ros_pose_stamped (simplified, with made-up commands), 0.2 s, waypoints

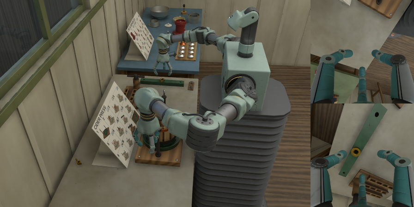R 466 -594 837, -1 1 -100, 1 100 1, 84, tips 0 -50 147, 43 25 147, -43 25 147. L 403 350 1046, 0 0 -100, -58 -81 0, 53, tips 0 35 147, 30 -18 146, -30 -17 147. Base. Camera 222 1232 1926, 13 -79 -60, -99 -15 -2
right_pose: {position: {x: 0.4662, y: -0.5936, z: 0.8365}, orientation: {x: -0.004, y: -1.000, z: -0.003, w: 0.005}}
right_gripper: {position: 0.0837}
right_thumb: {thumb_x: 0.0000, thumb_y: -0.0502, thumb_z: 0.1468}
right_index: {index_x: 0.0434, index_y: 0.0246, index_z: 0.1468}
right_middle: {middle_x: -0.0430, middle_y: 0.0246, middle_z: 0.1466}
left_pose: {position: {x: 0.4029, y: 0.3500, z: 1.0459}, orientation: {x: -0.952, y: 0.305, z: -0.002, w: 0.001}}
left_gripper: {position: 0.0534}
left_thumb: {thumb_x: 0.0000, thumb_y: 0.0349, thumb_z: 0.1467}
left_index: {index_x: 0.0300, index_y: -0.0176, index_z: 0.1464}
left_middle: {middle_x: -0.0299, middle_y: -0.0172, middle_z: 0.1467}
base: {forward: 0.0000, left: 0.0000, turn_left: 0.000}

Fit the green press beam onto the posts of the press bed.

right_pose: {position: {x: 0.4769, y: -0.6020, z: 0.7862}, orientation: {x: -0.004, y: -1.000, z: 0.000, w: 0.002}}
right_thumb: {thumb_x: 0.0000, thumb_y: -0.0504, thumb_z: 0.1468}
right_index: {index_x: 0.0437, index_y: 0.0247, index_z: 0.1468}
right_middle: {middle_x: -0.0432, middle_y: 0.0249, middle_z: 0.1467}
left_gripper: {position: 0.0536}
left_thumb: {thumb_x: 0.0000, thumb_y: 0.0353, thumb_z: 0.1466}
left_index: {index_x: 0.0301, index_y: -0.0175, index_z: 0.1464}
left_middle: {middle_x: -0.0300, middle_y: -0.0172, middle_z: 0.1466}
base: {forward: -0.0001, left: 0.0002, turn_left: 0.000}
